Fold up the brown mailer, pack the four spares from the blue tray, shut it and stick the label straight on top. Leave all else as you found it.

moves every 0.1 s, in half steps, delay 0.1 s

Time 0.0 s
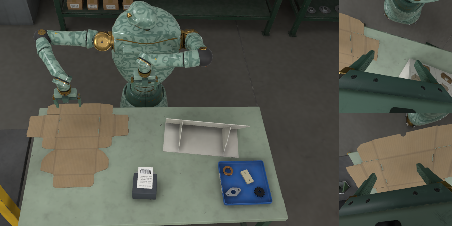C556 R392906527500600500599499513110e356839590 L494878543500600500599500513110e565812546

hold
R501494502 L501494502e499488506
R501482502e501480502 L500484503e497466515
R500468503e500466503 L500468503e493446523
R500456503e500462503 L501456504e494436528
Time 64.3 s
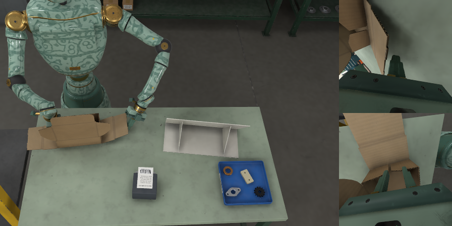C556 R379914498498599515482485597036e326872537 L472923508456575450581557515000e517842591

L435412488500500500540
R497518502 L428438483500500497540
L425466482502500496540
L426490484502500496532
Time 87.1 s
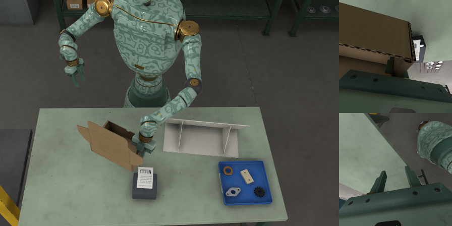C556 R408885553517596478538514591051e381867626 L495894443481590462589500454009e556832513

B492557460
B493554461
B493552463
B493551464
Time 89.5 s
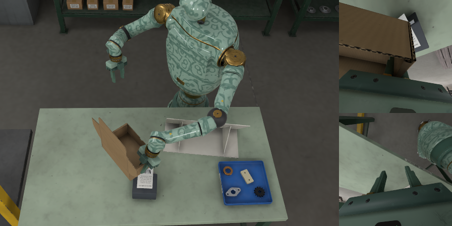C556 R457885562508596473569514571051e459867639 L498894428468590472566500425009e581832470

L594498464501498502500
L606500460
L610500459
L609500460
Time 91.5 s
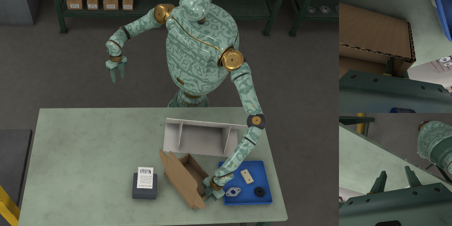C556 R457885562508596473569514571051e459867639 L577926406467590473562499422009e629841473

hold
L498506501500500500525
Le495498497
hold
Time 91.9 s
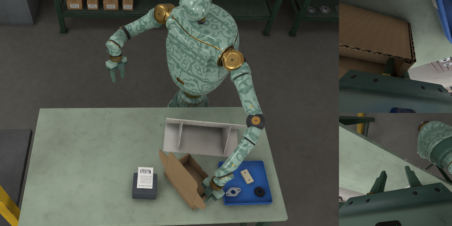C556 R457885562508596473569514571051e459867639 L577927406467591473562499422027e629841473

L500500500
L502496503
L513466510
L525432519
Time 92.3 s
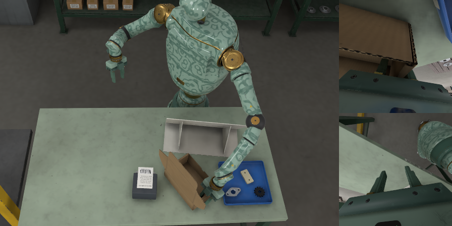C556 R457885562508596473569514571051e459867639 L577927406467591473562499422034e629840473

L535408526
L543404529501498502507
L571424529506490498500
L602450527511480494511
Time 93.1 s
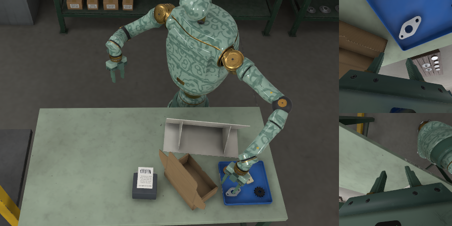C556 R457885562508596473569514571051e459867639 L609904417477594474577501437061e656819485

L634502522514464492500
L631504524513466490505
L607514520511472491500
L580522514509478493500
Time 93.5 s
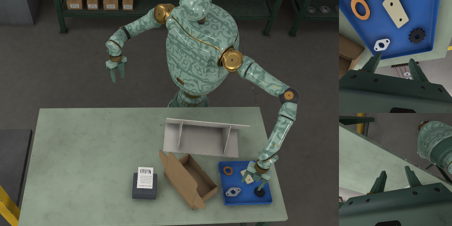C556 R457885562508596473569514571051e459867639 L638904422489597478592501460076e663812492

L542518508505488496500
hold
hold
hold
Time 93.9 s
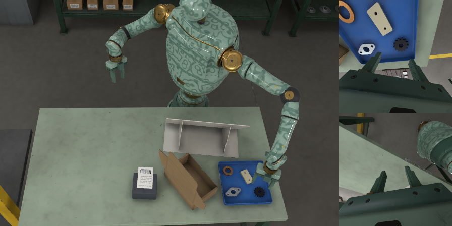C556 R457885562508596473569514571051e459867639 L649907424494598482595500470076e663812492

hold
hold
L499500498
hold
L500500500
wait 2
L504514499500522500500
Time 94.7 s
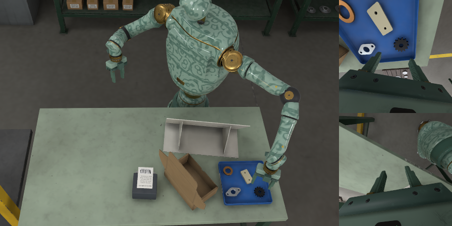C556 R457885562508596473569514571051e459867639 L648907424494598481595500469076e663812492

L510530497500542500500
L512538496500552500500
L513542497500554500500
L513546497500552500500
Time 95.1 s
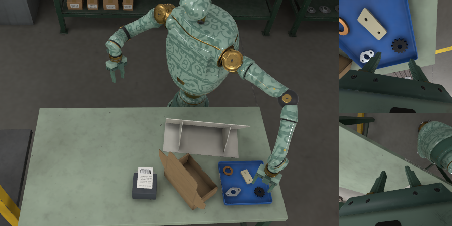C556 R457885562508596473569514571051e459867639 L650913423489598484584500446076e661816489

L513552497499548498500
L509554498499530498500
L503550500
L501536502500502500500
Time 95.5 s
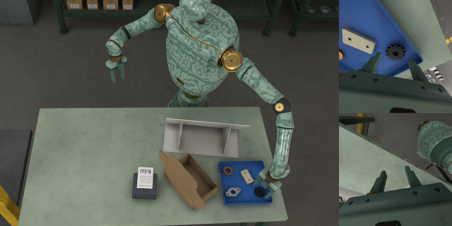C556 R457885562508596473569514571051e459867639 L652924422485598488563500422076e655824484

L501518502500500500460
L500504500500500500460
L498504501500500500460
L498506501500500500490
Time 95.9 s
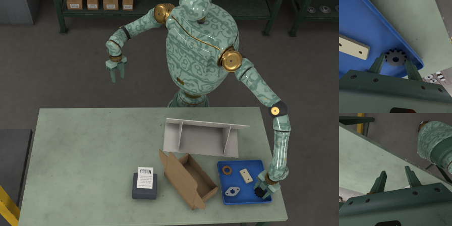C556 R457885562508596473569514571051e459867639 L653928422485598488562500422055e653828483

L498504501501500502490
L498504501501500502490
hold
hold
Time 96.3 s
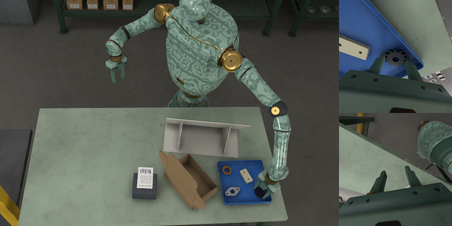C556 R457885562508596473569514571051e459867639 L653928422485598487562499422055e653828483

hold
hold
L498470501
L496432501
L496402501
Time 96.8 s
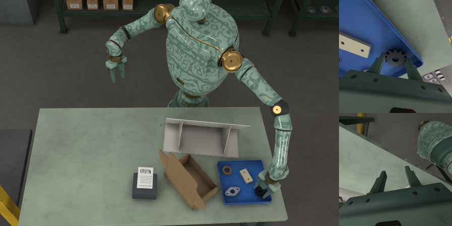C556 R457885562508596473569514571051e459867639 L652924422485598488562500422055e654826484

L484392502
L451408503
L418432503
L394462504
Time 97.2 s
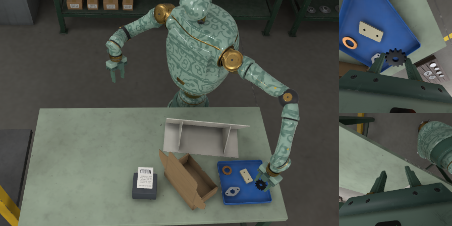C556 R457885562508596473569514571051e459867639 L645905423485598488562500422055e662814490

L382486506
L378498507
L378500507
L381500507
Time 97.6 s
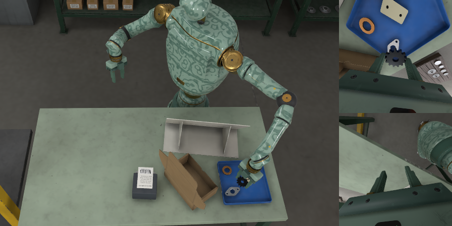C556 R457885562508596473569514571051e459867639 L620902424485598488562500422055e660815488

L378500507500502500500
L380500505
L378500507
L379500508
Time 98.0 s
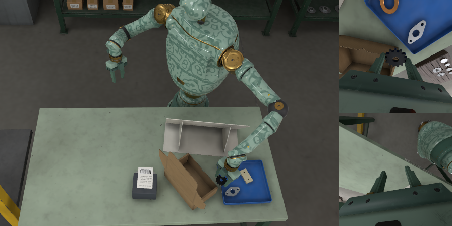C556 R457885562508596473569514571051e459867639 L594903425485598488562500421055e651823481

L378498507e429530464
L381500507
L385504506
L400530499
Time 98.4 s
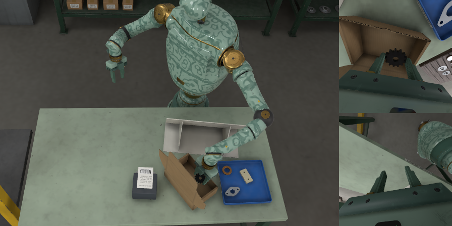C556 R457885562508596473569514571051e459867639 L567903426485598489562500421055e635830473

L424556491498500501500
L453576489
L477584490
L495580494
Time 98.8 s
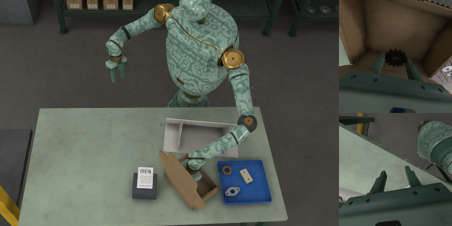C556 R457885562508596473569514571051e459867639 L553916424485598489562500421055e618839470

L502570499
L503546500
L504524499500500500511
L506508501
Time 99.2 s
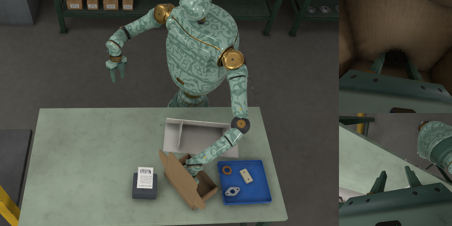C556 R457885562508596473569514571051e459867639 L552929424485598488562500421058e612847472

hold
hold
hold
hold
L506472501
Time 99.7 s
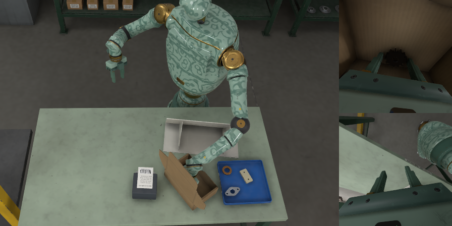C556 R457885562508596473569514571051e459867639 L552929424485598488562500421066e611847472

L507434502
L512404506e546448487
L522400516500502500500e554444491
L543414525500518500500
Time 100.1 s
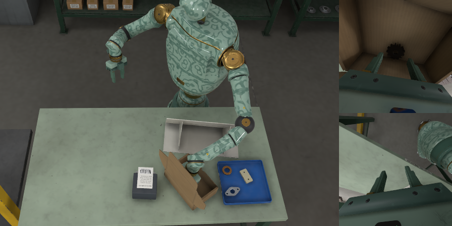C556 R457885562508596473569514571051e459867639 L553917424485598488562500421066e617841470

L563438532502534499500
L578468535502548499500
L584490536503560500500
L585500537503564500500
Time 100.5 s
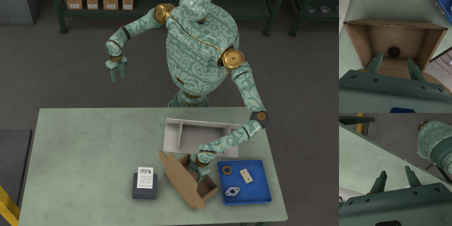C556 R457885562508596473569514571051e459867639 L565904431483598491543499410066e633832472

L586500539500564500500
L586500539500564500500
L588500538502564499500
L588500538502564499500
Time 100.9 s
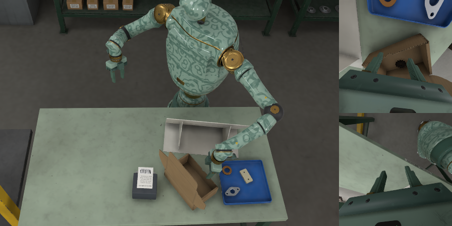C556 R457885562508596473569514571051e459867639 L583904439481598500496499400066e648825479

L586500539501564502500
L588502538501564502500
L587504536502562499500
L568520528502548499500
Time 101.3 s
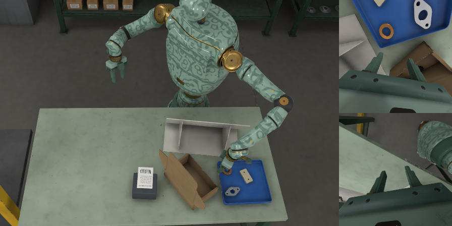C556 R457885562508596473569514571051e459867639 L602904447483598509450499414066e658817486

L546534520500534500500
L523526510500518500500
L510508503
hold
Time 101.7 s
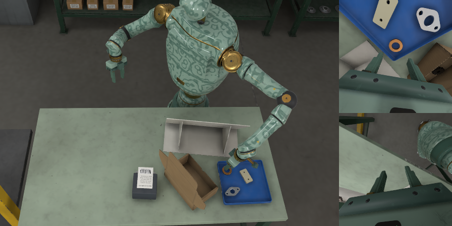C556 R457885562508596473569514571051e459867639 L612909451486598513428500430066e660815488

hold
hold
hold
L498538501
L498578504
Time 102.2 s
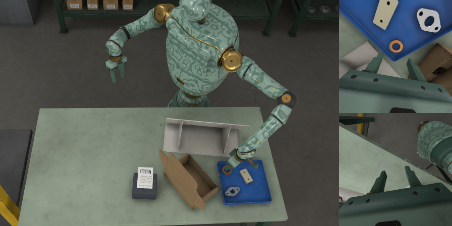C556 R457885562508596473569514571051e459867639 L612909451487598514428500430066e660815488

L498588504
L500576503
L501548502
L501520502
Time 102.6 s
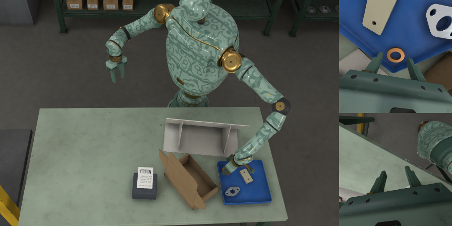C556 R457885562508596473569514571051e459867639 L612926452486598514428500430066e655824484

L500504500
hold
hold
L500500500500500500460
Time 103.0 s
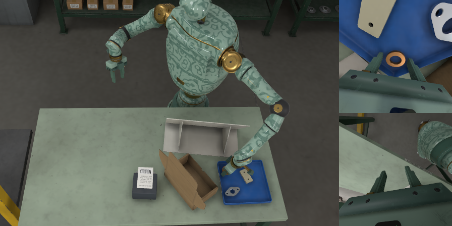C556 R457885562508596473569514571051e459867639 L612929452487598514428500430066e654825484

L500500500500500500460
L500500500500500500460
L500500500500500500490
L500500500500500500490
L500500500500500500490
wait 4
L500462500
L500422500
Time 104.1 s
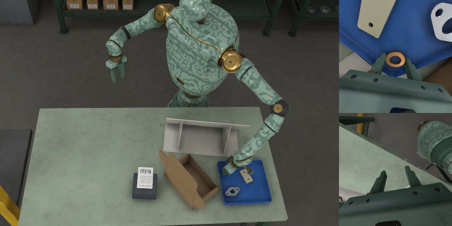C556 R457885562508596473569514571051e459867639 L612929452487598514428500430051e654825484

L496398498500494500500
L483392495500486500500
L463410486500470500500
L443440479503452500500
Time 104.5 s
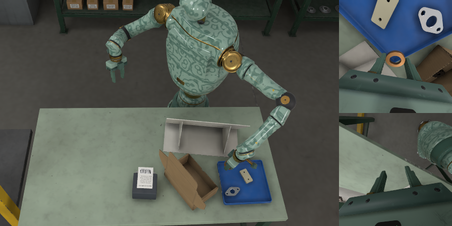C556 R457885562508596473569514571051e459867639 L611909451486598512432499427051e659815488

L432472475501442502500
L431490473500440500500
L427498471500436500500
L424500471500432500500
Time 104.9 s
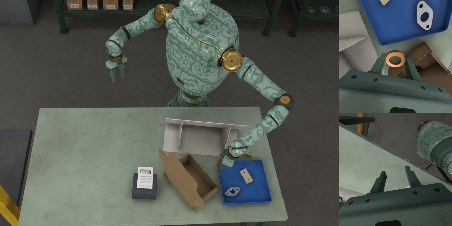C556 R457885562508596473569514571051e459867639 L597901446482598506466500406051e657818485

L422502472500432500500e459530471
L424500471498434501500
L424500471498432501500
L428506473500434500500
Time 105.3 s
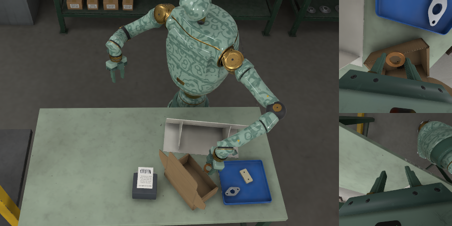C556 R457885562508596473569514571051e459867639 L580902439481598497517500401051e647825479

L433524473500440500500
L443548479500448500500
L466574489498468501500
L490588497
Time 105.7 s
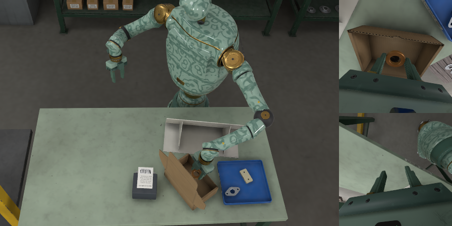C556 R457885562508596473569514571051e459867639 L566908433485598490558500419051e634833473

L501588502
L504578502500500500500
L504550502
L504524502500500500511
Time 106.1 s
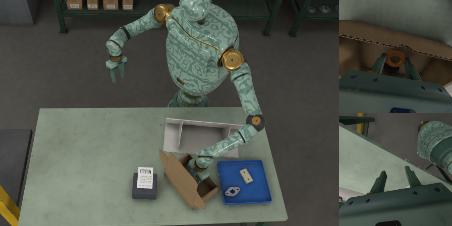C556 R457885562508596473569514571051e459867639 L564926433485598488562500422051e628842473

L502508503
hold
hold
hold
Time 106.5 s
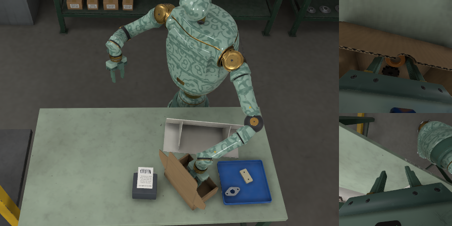C556 R457885562508596473569514571051e459867639 L564929433485598488562500422062e627843474

hold
L503466500
L503428500
L500400500
L506396501500502500500
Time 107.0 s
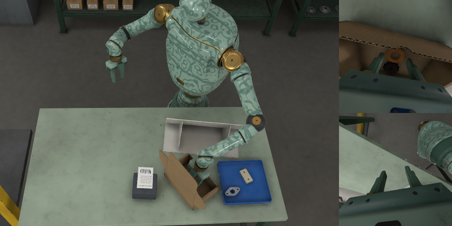C556 R457885562508596473569514571051e459867639 L565922433485598488562500422062e630840473

L535414490500506500500
L572440482500510500503
L598470476500512500500
L610492475502514499500
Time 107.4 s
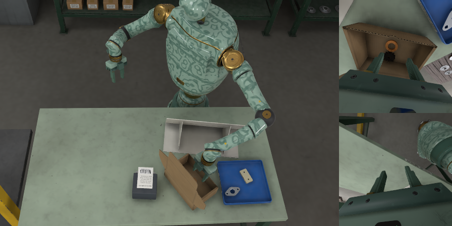C556 R457885562508596473569514571051e459867639 L572904431484598488559500419065e639830475

L615502471502516499500
L615502471500516500500
L616502473500516500500
L610506475500514500503
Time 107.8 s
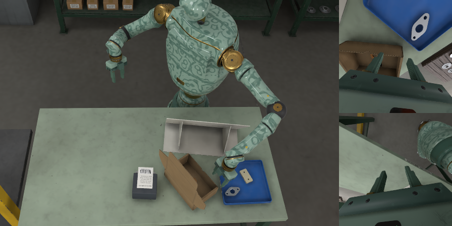C556 R457885562508596473569514571051e459867639 L597903425483598491549500413065e651824481

L585522479500510500500
L553536486499508498500
L526526495
hold
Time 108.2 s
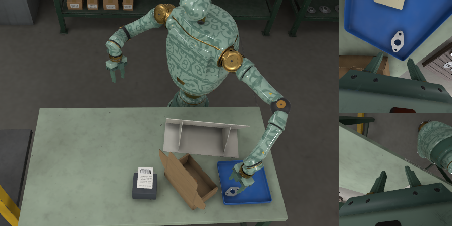C556 R457885562508596473569514571051e459867639 L615908421482598492541500409068e654822483

L501500502
hold
L500500500
hold
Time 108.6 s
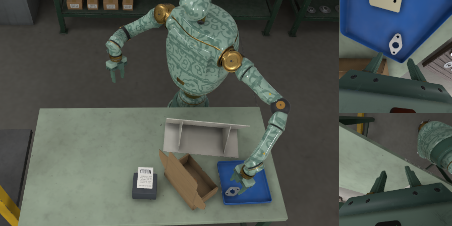C556 R457885562508596473569514571051e459867639 L616909421483598492541500409068e654822483

hold
hold
L500538503
L501578504
L501588504
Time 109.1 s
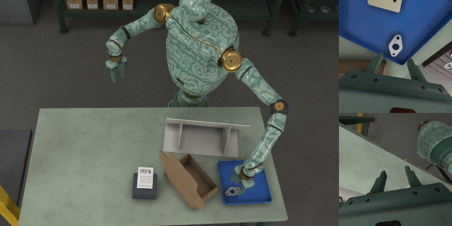C556 R457885562508596473569514571051e459867639 L616914421483598492541500409068e653824482

L501574502e472536487
L501546502
L500518500498498501500
L501506502
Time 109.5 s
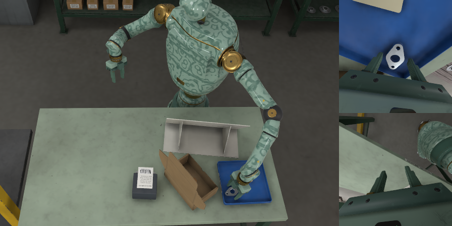C556 R457885562508596473569514571051e459867639 L616928421483598492541500409068e647831480

L501502502500500500500
hold
L500498500500500500460
L500498500500500500460
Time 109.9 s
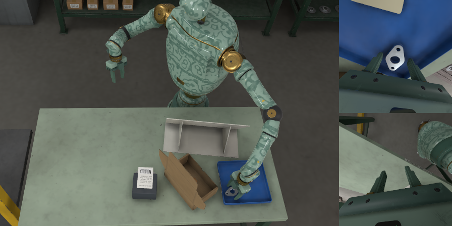C556 R457885562508596473569514571051e459867639 L616928421483598492541500409068e647832480

L500500500500500500460
L500500500500500500490
L500500500500500500490
L500500500500500500490
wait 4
L501464502
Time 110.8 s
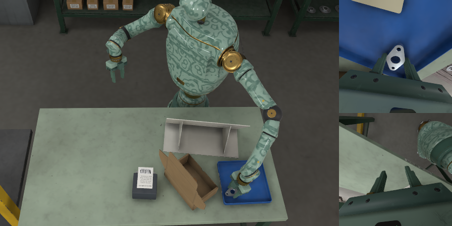C556 R457885562508596473569514571051e459867639 L616928421482598492541500409047e647832480

L500428500
L496402501
L485394504500498500500
L457406513500496500500
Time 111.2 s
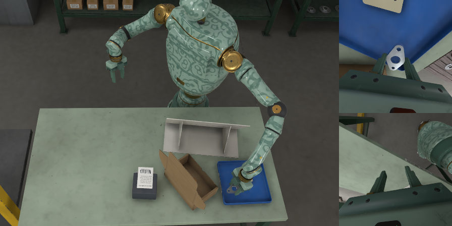C556 R457885562508596473569514571051e459867639 L616916421483598492542500409047e652825482

L423432522501492502500
L398462529501490502500
L389488534500490500500
L385498534500490500500
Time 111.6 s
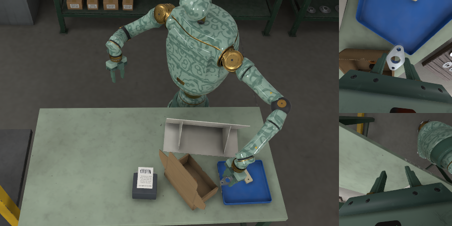C556 R457885562508596473569514571051e459867639 L602902426483598491547500411047e653821482

L385500534501488502500
L385500534501488502500
L386502536500488500500e438528470
L388500535498490501500
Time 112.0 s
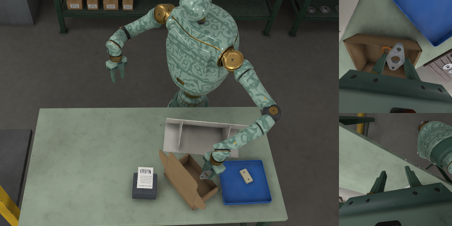C556 R457885562508596473569514571051e459867639 L576902433484598490554500416047e643829476

L392504534498490501500
L409528530500490500500
L433556522500492500500
L464576513
